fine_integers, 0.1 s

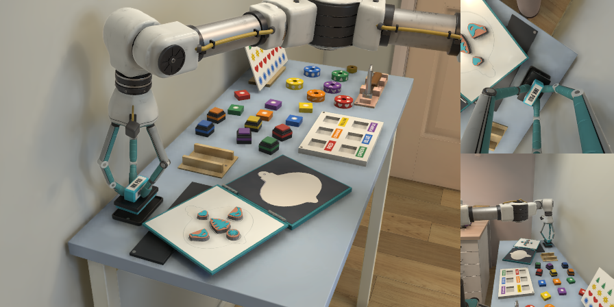R 707 145 49, 10 0 -99, 99 3 10, 24, tips 0 -23 199, 14 7 198, -14 7 198. Base. Camera 169 902 648, 36 -79 -50, -91 -41 0
70749,14455,4875,21411,22001,1129,2353,0,-2321,19914,1380,657,19847,-1449,680,19798,0,0,0

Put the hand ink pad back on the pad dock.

70732,14495,4751,21403,21990,1133,813,0,-925,19593,881,-199,19628,-1118,-124,19590,3,-1,3
